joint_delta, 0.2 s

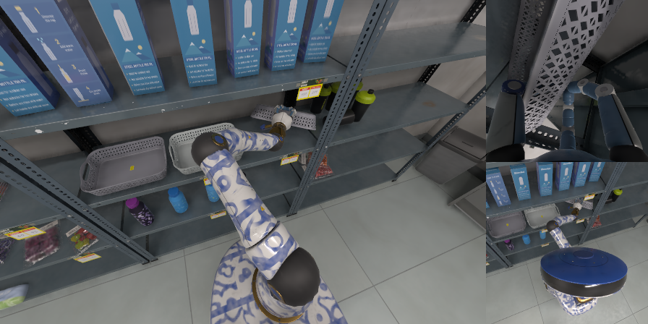R joints -24 67 -63 106 18 -42 46, 684 -314 550, 79 -62 -4, 2 -4 100, 12, tips 0 -25 142, 7 6 141, -6 6 141. Torso joints 496. Base. Camera 14 126 1062, 62 -21 -75, -32 -95 0

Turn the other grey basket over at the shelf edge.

R484496484516512486497488t500503500i494495498m504494498
